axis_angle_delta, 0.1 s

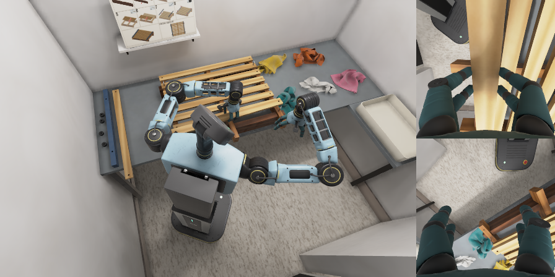R 363 -351 315, 0 0 -100, 0 100 0, 112, tips 19 -66 131, 19 66 131, -19 66 131, -19 -66 131. L 425 -37 199, -2 3 -100, 78 63 0, 38, tips 18 27 130, 19 -28 131, -19 -28 131, -19 27 130. Base. Camera -299 -115 1245, 45 13 -88, 30 -95 2

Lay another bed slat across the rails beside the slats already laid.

right position: 0.0 0.1 0.0; index: 0.0 0.0 0.0
left position: 0.7 -2.1 -1.4; rotation: -0.30 -0.21 -0.93 2.8; gripper: 2.4; thumb: 0.0 -2.0 -0.6; index: 0.0 3.3 -1.3; middle: 0.0 3.3 -1.3; ring: 0.0 -3.1 -1.2
